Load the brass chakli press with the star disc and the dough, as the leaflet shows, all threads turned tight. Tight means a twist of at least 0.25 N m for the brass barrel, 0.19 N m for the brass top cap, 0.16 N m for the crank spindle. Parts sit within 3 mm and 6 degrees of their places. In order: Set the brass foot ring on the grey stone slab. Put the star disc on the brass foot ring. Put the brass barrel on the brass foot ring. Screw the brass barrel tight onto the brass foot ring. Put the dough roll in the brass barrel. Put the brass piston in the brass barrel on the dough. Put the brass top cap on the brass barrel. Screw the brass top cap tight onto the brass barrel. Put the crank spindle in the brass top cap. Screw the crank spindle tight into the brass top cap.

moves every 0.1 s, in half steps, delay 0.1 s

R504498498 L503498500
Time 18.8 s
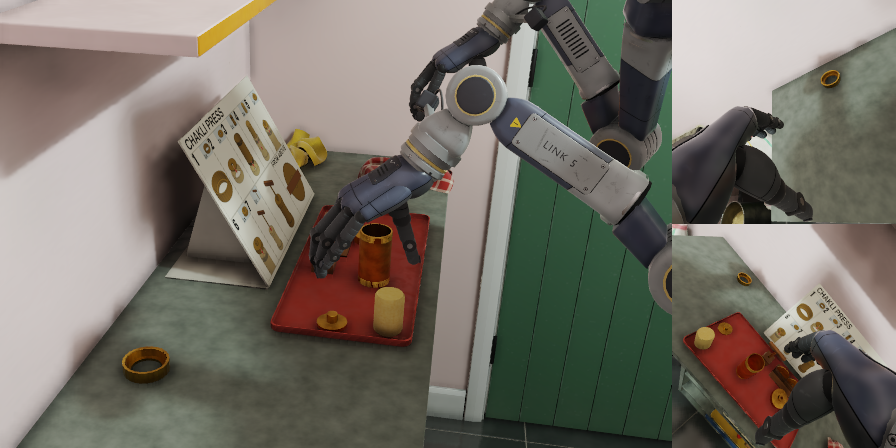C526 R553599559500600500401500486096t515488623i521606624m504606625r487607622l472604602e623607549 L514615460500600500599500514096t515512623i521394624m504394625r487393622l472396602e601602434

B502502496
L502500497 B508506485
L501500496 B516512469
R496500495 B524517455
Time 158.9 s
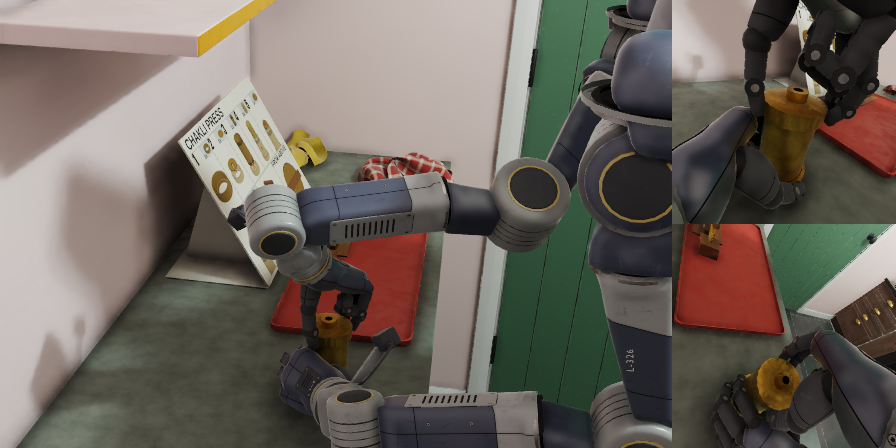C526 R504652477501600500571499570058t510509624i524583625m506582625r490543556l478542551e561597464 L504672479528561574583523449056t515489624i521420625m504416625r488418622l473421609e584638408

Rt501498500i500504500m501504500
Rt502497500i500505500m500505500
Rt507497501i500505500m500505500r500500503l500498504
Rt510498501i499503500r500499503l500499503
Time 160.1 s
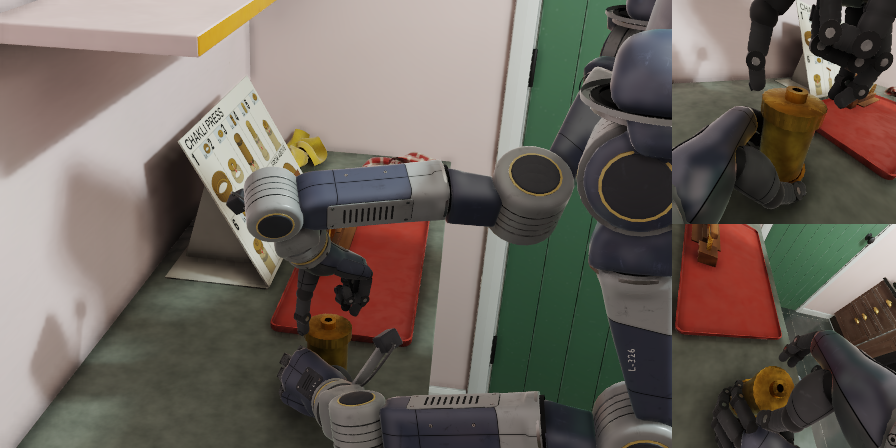C526 R503646478500600500571500570067t519503625i524584626m507585625r490540565l478539559e561593460 L504673478527561574584523451056t516490625i521421625m503416625r488418622l473421609e585638408

R501454560500444500500t498504500i500499500m500499500e543498465 Lt500503500i500497500m500497500r500496500l500496500
R503462584500434500500t500517499i499496499m499496498r500500498l500500498e547516473 Lt500504500i500496500m500496500r500495500l500495500
R503470601500432500500t499506500i500495500m500496500r499500500l500501500e545532486 Lt499509499i500488500m500490500r500491500l500489499
R502478608502432501500t500510500i500495500r500500501l500500501e536542499 Lt499507499i500490500m501493500
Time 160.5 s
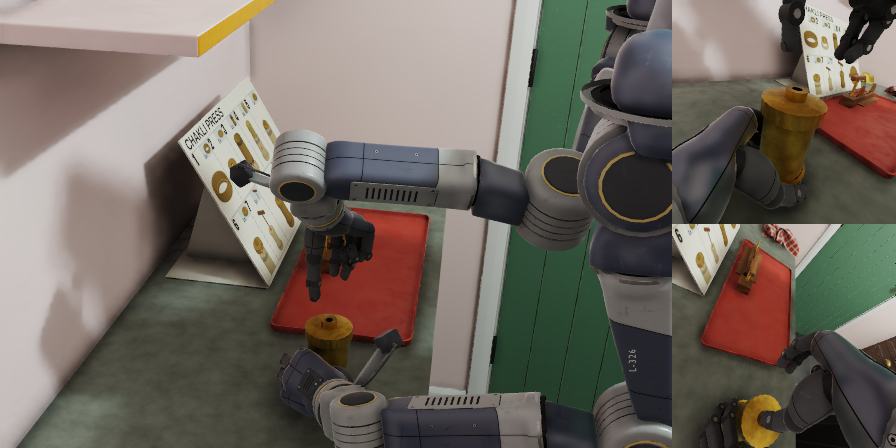C526 R503637490500600499541501591053t515508625i523576625m506576625r490540565l479539559e569592453 L504673478527561574584523451063t516493625i521417625m503413625r488414622l473417609e585638408

R501484610502434501500t499510500m500497501l500500501e525550513 Lt499504500i500494500m501498500
R499490609502434501500t501515498i500496499m500496499r500500499l500500499 Lt499500500l500498500
R499492609502436501500t500502500i500499500m500499500r500501500l501500500 Ll499498499
R501494607500436503500t500502500i500499500m500498500 Lt500499500
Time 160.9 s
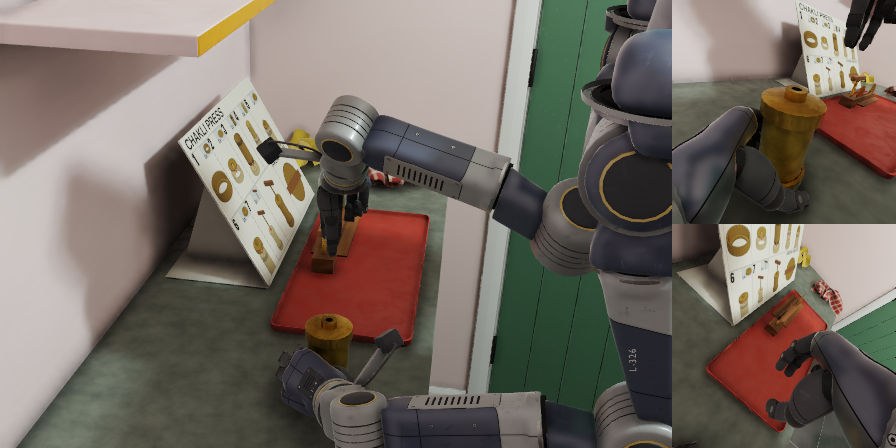C526 R503634513501600499492501600034t515521624i523570625m506570625r490540566l479539559e575601455 L504673479527561574584523451078t515500624i521407625m504407625r488407622l473407608e585638408

R501498607500436503500t501512498i499494499m500494499r500500499l500500499
R501502610500436503500t500502500i500501500m500501500r500499500l499500500
R501506610500436503500l500500501 Ll499497499
R499510609502436501500r500500501l500500501e434508573
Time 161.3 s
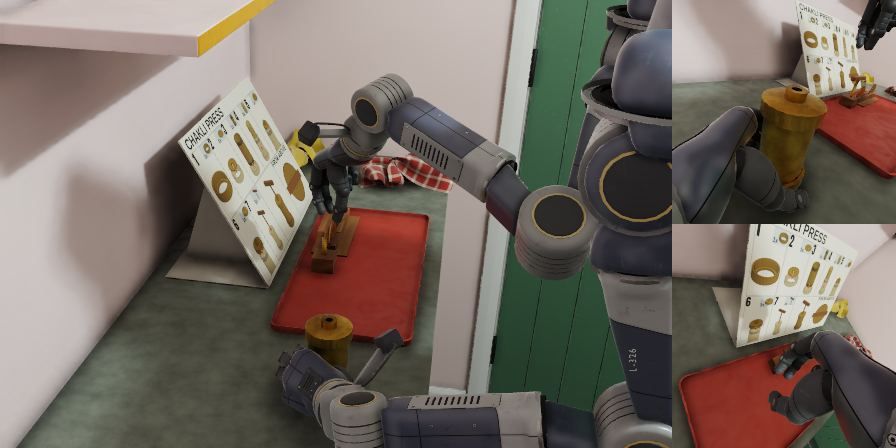C526 R503633539501600499442501582025t516528623i523567625m506567625r490540565l478539559e566606466 L504673479527561574584523451076t515499624i521407625m504408625r488407622l473409608e585638408

R499516606502434501500
R501524600500432503500
R502530588499432504500
R501534563498442503500
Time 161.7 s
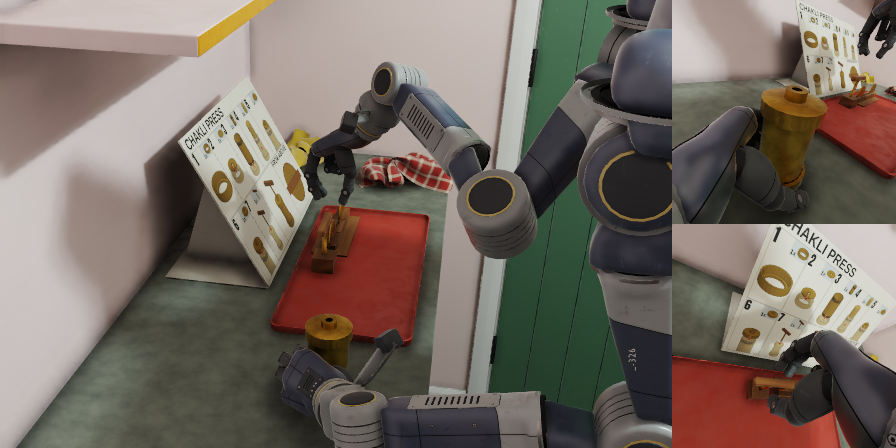C526 R503638561501600500410501544031t515524624i523570625m506570625r490540566l478539560e553609488 L504673479527561574584523451076t515499624i521407625m504408625r488407622l472406608e585638408

R501534536499458502500e483506564
R502520514502476501500e493502530
hold
hold
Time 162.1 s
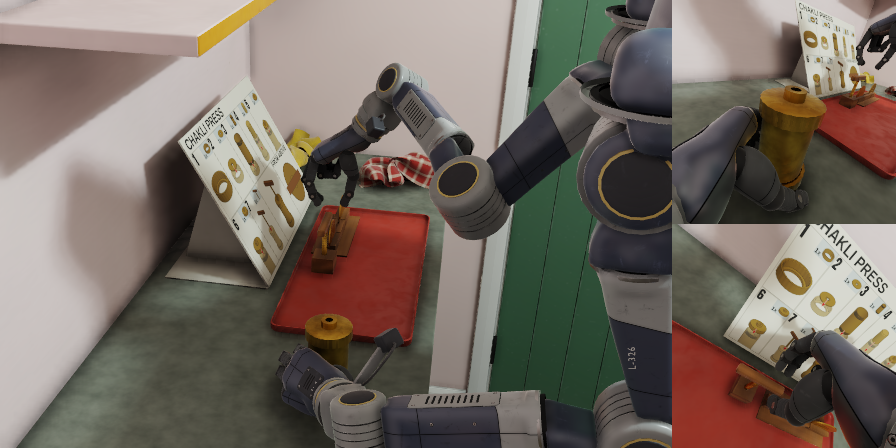C526 R503644569500600500402500519032t515524624i523570625m506570625r490540566l478539560e551610496 L504673479527561574584523451076t515499624i521407625m504408625r488407622l472406608e585638408

hold
hold
hold
R501500498
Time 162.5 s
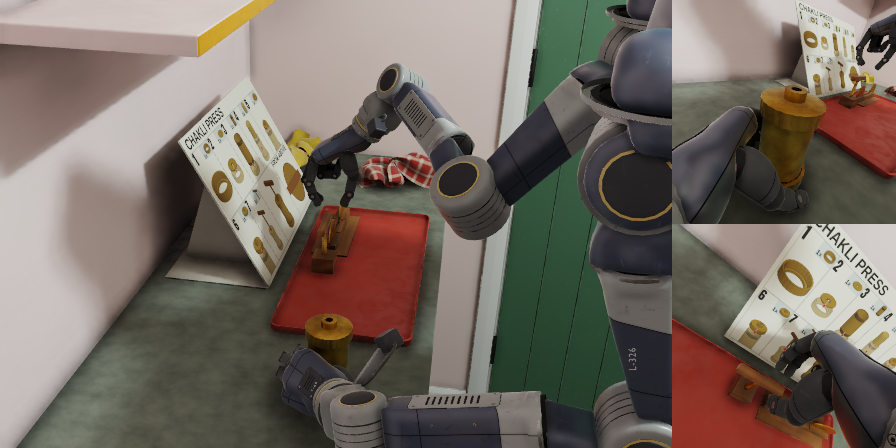C526 R503643568500600500402500519032t515524624i523570625m506570625r490540566l478539560e551610496 L504673479527561574584523451076t515499624i521407625m504408625r488407622l472406608e585638408

hold
R501500498
hold
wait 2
R492510491499506502500
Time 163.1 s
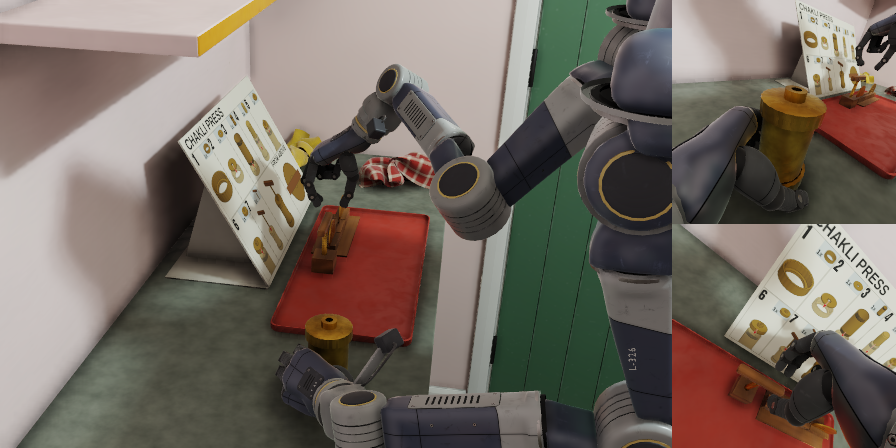C526 R503644568500600500402500519032t515524624i523570625m506570625r490540566l478539560e551610496 L504673479527561574584523451076t515499624i521407625m504408625r488407622l472406608e585638408

R485524484499512502500
R488530486500510500500
R495530494500506500500
R500528500
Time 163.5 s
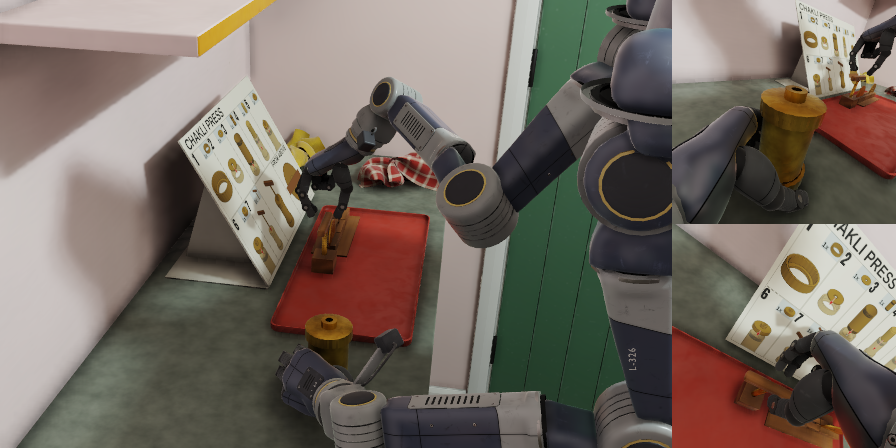C526 R500650566500600500403500526032t515524624i523570625m506570625r490540566l478539560e554612493 L504673479527561574584523451076t515499624i521407625m504408625r488407622l472406608e585638408

R503524500
R503514500
R501504498
hold
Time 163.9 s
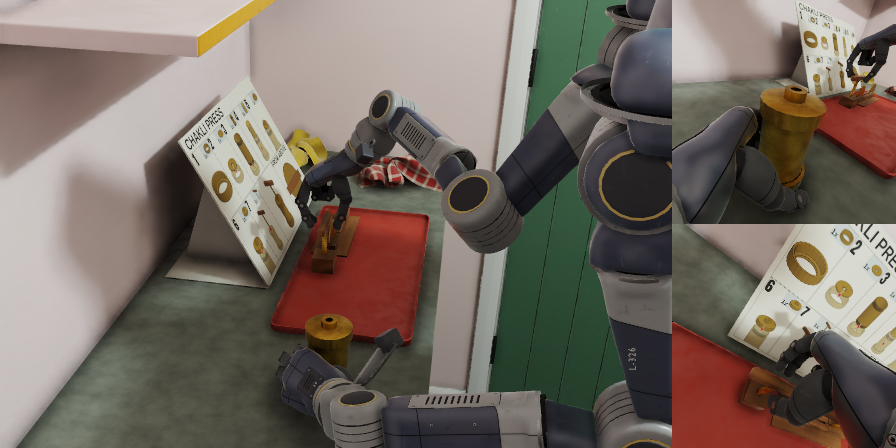C526 R500653566500600499403500526032t515524624i523570625m506570625r490540566l478539560e555613493 L504673479527561574584523451076t515499624i521407625m504408625r488407622l472406608e585638408

Rt500504500i500497500m500496500
Rt500505500i500496500
Ri500496500m500496500
Rt500504500i500496500m500496500
